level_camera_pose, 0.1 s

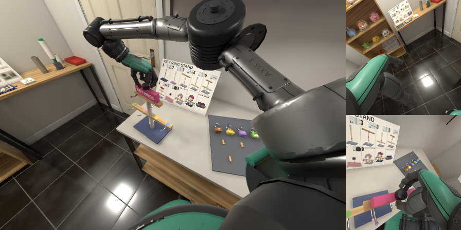R -113 270 446, 2 100 1, 98 -2 19, 33, tips 15 22 124, 24 70 125, 6 70 125, -10 43 56, -22 42 51. L -516 103 -70, 11 98 17, 86 -1 -50, 96, tips 15 12 123, 21 -106 124, 4 -106 125, -13 -107 122, -28 -104 102. Base. Head -25 43. Camera 1379, 2 71 70, 100 -2 0
R472567362502600501598498519033t500500500i500500500m500500500r500500500l500500500 L371526233511598517586499450096t500500500i500500500m500500500r500500500l500500500 B500500500 E500500

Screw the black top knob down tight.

R472567361502600501598498519040t500496500i500504500m500505500r500499504l500498504 E500499
